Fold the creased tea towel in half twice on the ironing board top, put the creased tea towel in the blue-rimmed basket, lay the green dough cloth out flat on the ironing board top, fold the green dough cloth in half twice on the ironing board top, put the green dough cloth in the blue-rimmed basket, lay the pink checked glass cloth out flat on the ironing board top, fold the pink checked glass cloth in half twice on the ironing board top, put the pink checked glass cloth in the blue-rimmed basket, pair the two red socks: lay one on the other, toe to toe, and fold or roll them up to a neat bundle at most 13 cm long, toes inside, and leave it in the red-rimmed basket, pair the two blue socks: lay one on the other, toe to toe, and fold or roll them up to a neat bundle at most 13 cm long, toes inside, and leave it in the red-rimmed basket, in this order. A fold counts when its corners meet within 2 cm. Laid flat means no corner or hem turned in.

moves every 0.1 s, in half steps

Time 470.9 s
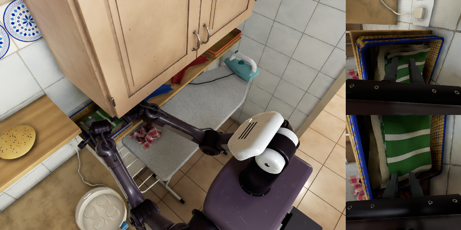C554 R429736422447579532441439554022e538725377 L405736399458579544442439554022e472727304

R518474486505500506500 L517472485505500506500
R520468486509502509500 L520468483509500509500
R520468486513502512500 L519470484512500514500
R518470486515500517500 L515470486515500517500
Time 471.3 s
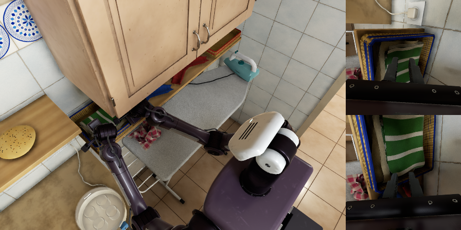C554 R432730419442572538447431549022e543729379 L408730396451572550447431549022e473731299

R517474485516500519500 L517472485516500519500
R519474484516500519500e539518514 L519474484516500519500
R522476482516500519500 L520476483518500518500e493514447
R523476479518500518504 L523478479518500518504e489510443
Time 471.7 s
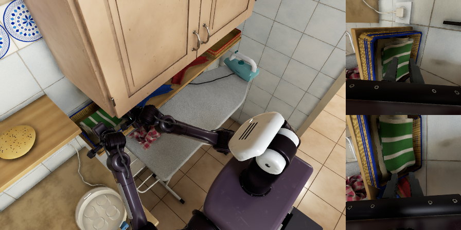C554 R436724415432557547458418539022e553733383 L412724392442557558458418539022e472735287

R525478478518500518500 L527480477516500519500e481502436
R527484477516500519500 L527484477515500517500
R528492475512500514500 L528492477512500514500
R529496474509498509500 L531496473509500509500
